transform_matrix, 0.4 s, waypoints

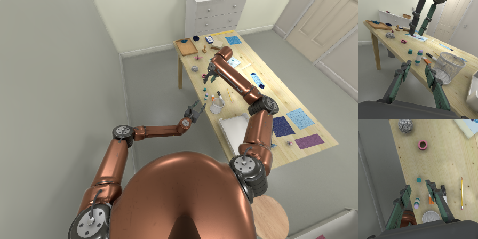R 729 -440 876, 25 0 -97, 0 -100 0, 50. L 583 -326 806, 62 -73 -29, -76 -65 0, 47. Camera 140 -18 1576, 43 -13 -90, -29 -96 0
right matrix: 0.968 -0.001 0.252 0.729 -0.001 -1.000 0.000 -0.440 0.252 0.000 -0.968 0.876; gripper: 0.050
left matrix: 0.188 -0.762 0.620 0.583 -0.218 -0.648 -0.730 -0.326 0.958 0.002 -0.288 0.806; gripper: 0.047

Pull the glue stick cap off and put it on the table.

right matrix: 0.967 -0.001 0.256 0.728 -0.001 -1.000 -0.002 -0.441 0.256 0.001 -0.967 0.878
left matrix: 0.194 -0.762 0.617 0.582 -0.224 -0.647 -0.729 -0.326 0.955 0.004 -0.296 0.806
